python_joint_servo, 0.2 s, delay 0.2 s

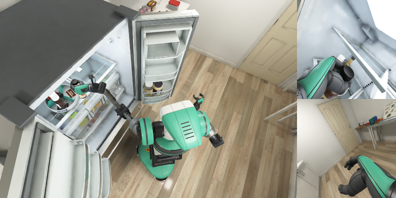R joints -33 36 5 130 -33 -62 150, 408 -410 230, 91 0 -42, 0 -100 0, 54, tips 15 12 124, 24 81 125, 7 82 125, -10 40 66, -21 39 60. L joints 62 27 26 106 -39 -87 79, 378 664 701, 78 57 -25, 59 -81 0, 5, tips 14 -31 122, 22 -53 124, 6 -49 123, -11 -43 55, -22 -42 51. Torso joints 398. Base. Camera -318 283 1615, 47 -11 -87, -16 -99 4
right.servo_j([-0.570, 0.632, 0.088, 2.261, -0.579, -1.077, 2.623])
right.gripper.move(0.054)
right.move_thumb(0.015, 0.012, 0.124)
right.move_index(0.024, 0.081, 0.125)
right.move_middle(0.007, 0.082, 0.125)
right.move_ring(-0.010, 0.040, 0.066)
right.move_little(-0.021, 0.039, 0.060)
left.servo_j([1.077, 0.476, 0.459, 1.846, -0.687, -1.512, 1.378])
left.gripper.move(0.005)
left.move_thumb(0.014, -0.031, 0.122)
left.move_index(0.022, -0.053, 0.124)
left.move_middle(0.006, -0.049, 0.123)
left.move_ring(-0.011, -0.043, 0.055)
left.move_little(-0.022, -0.042, 0.051)
torso.move(0.398)
base.move(0.000, 0.000, 0.000)

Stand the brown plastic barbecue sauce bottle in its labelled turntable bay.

right.servo_j([-0.573, 0.633, 0.091, 2.261, -0.578, -1.074, 2.625])
right.move_thumb(0.015, 0.013, 0.124)
left.servo_j([1.141, 0.542, 0.550, 1.620, -0.519, -1.319, 1.340])
left.gripper.move(0.000)
left.move_thumb(0.019, -0.055, 0.114)
left.move_index(0.020, -0.039, 0.118)
left.move_middle(0.005, -0.042, 0.119)
left.move_ring(-0.011, -0.043, 0.056)
